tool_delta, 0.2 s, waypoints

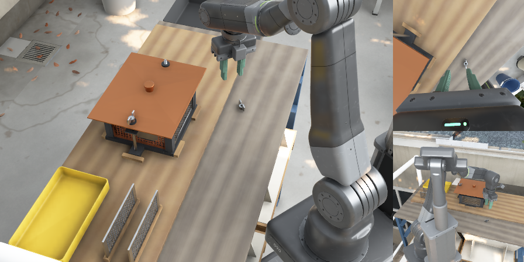R 91 913 1071, 0 100 0, 93 0 38, 38. Camera 1894, -1 73 68, 100 1 0

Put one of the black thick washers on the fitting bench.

R522465471500500522500
